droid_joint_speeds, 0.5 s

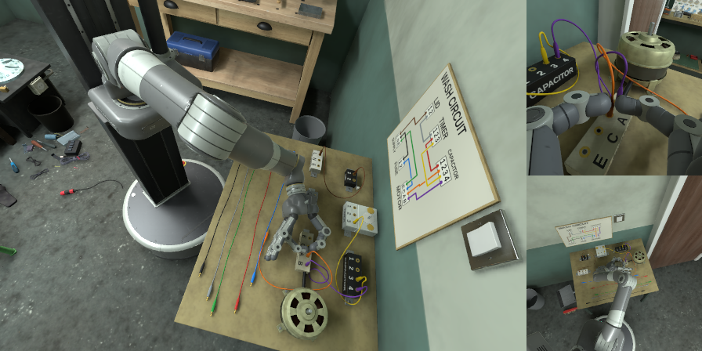R joints 6 76 41 102 81 -121 94, 723 84 61, 81 -55 -22, -55 -83 7, 3, tips 0 -16 158, 30 118 162, 0 11 159, -30 119 162. Torso joints 771. Base. Camera 706 -201 760, -31 45 -84, 71 70 11

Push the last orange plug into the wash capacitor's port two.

[0.00, -0.04, 0.02, 0.05, 0.04, -0.01, 0.01, 0.91, 0.000, 0.001, -0.001, 0.000, 0.000, 0.000, 0.000, 0.000, 0.000, 0.000, 0.005, -0.004, 0.001, 0.000, 0.000, 0.000]
